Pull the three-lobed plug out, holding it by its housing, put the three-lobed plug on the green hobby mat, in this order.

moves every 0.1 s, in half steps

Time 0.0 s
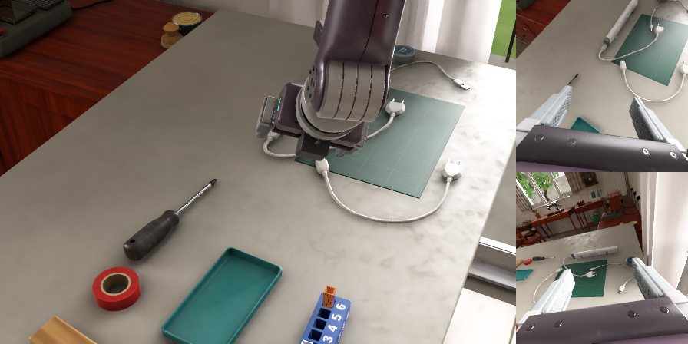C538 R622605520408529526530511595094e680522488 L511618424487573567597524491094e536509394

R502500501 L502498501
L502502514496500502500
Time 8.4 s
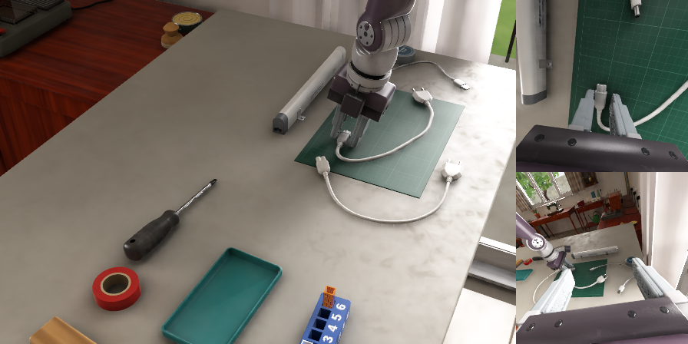C538 R622605521408529526530511595094e680522489 L535663485485597516586521454027e559540462

hold
L502496497
L504488495
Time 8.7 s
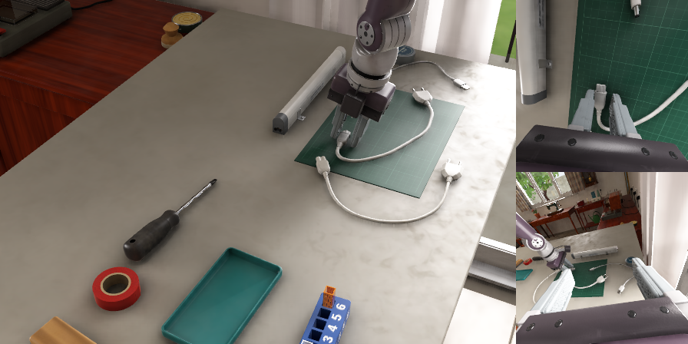C538 R622605521408529526530511595094e680522489 L536663485485597516586521454027e559540462

L504478495
L508460493
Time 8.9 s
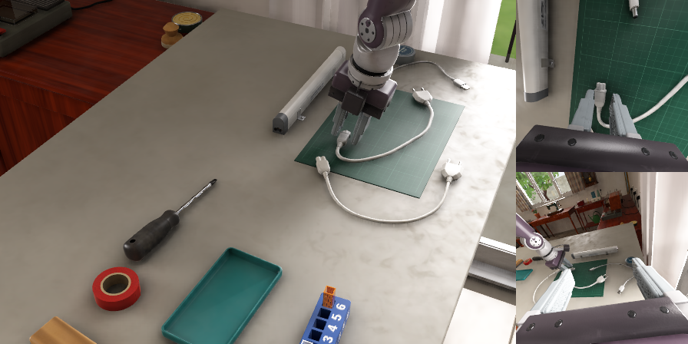C538 R622605521408529526530511595094e680522489 L536661484485597516586521454027e560538461

L510442490500500500533
L513428487
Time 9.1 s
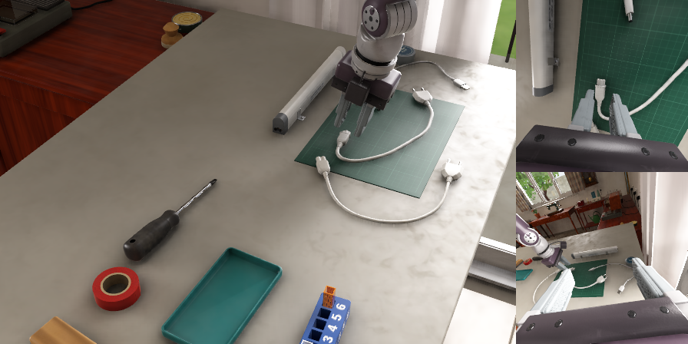C538 R622605521408529526530511595094e680522489 L537655483484597516586522454032e561532460

Re501500498 L514420486500500500540e516426482
L513434487500500500533
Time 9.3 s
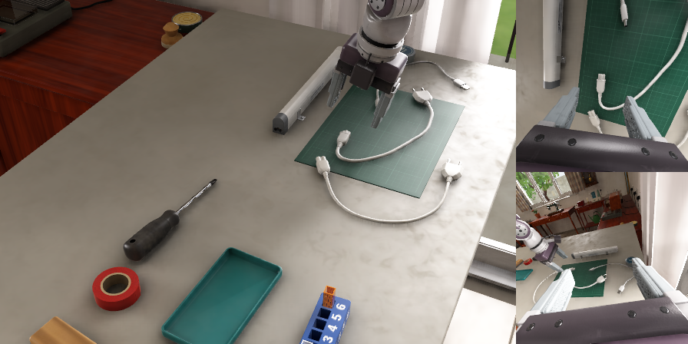C538 R622605521408529526530511595094e680522489 L538646482484597517586522454072e563524457

L510454490
L507478495
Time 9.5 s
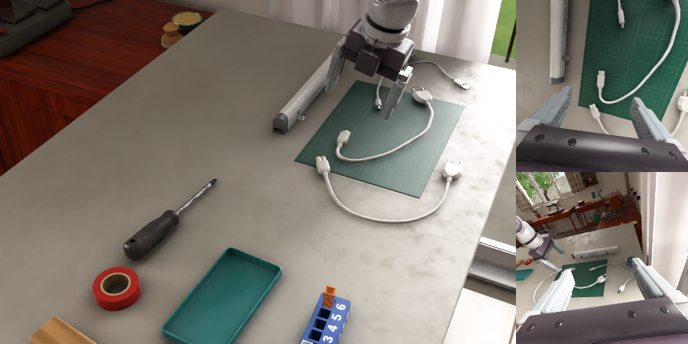C538 R622605520408529526530511595094e680522489 L539641481484597517586522454094e565519456

hold
hold
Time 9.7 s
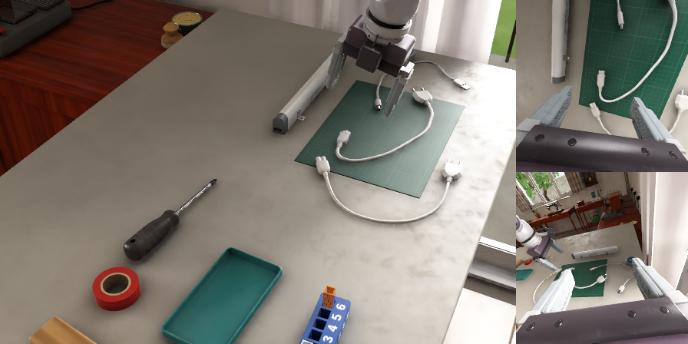C538 R622605521408529526530511595094e680522489 L539640481484597517586522454094e565518456

hold
L502498497
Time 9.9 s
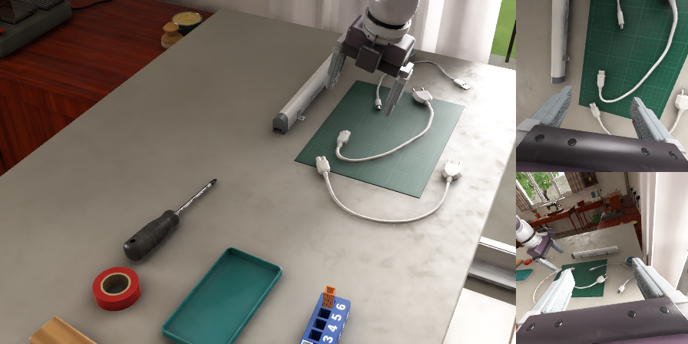C538 R622605521408529526530511595094e680522488 L539640481484597516586522454094e565518456

hold
hold
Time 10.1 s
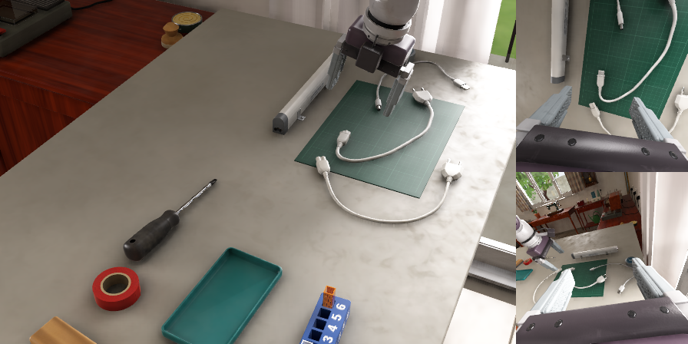C538 R622605521408529526530511595094e680522488 L539640481484597516586522454094e565518456

hold
hold
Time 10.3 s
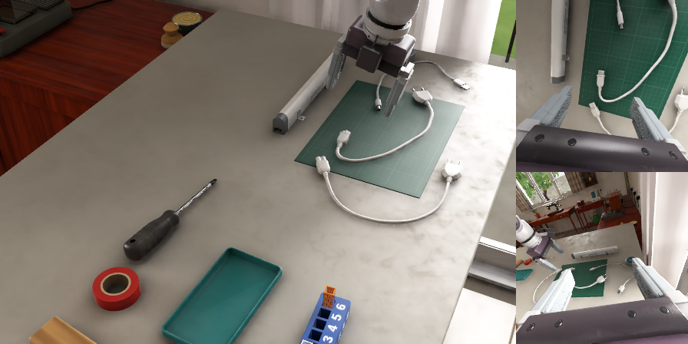C538 R622605521408529526530511595094e680522488 L539640481484597516586522454094e565518456

hold
hold
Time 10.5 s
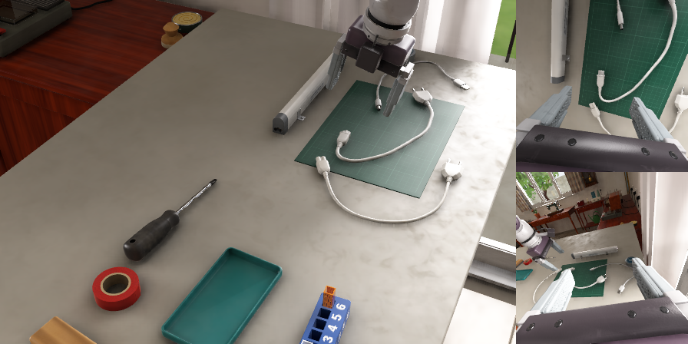C538 R622605521408529526530511595094e680522488 L539640481484597516586522454094e565518456

hold
hold
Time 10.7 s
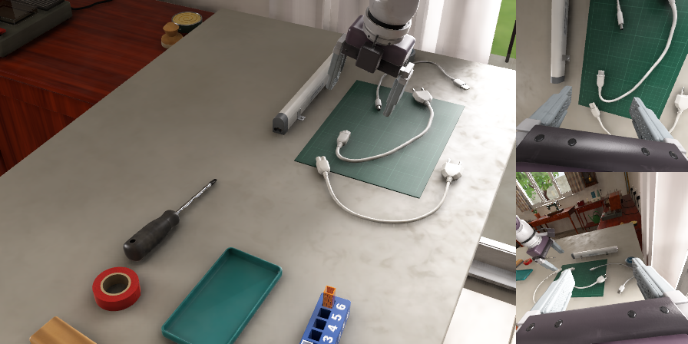C538 R622605521408529526530511595094e680522488 L539640481484597516586522454094e565518456

done
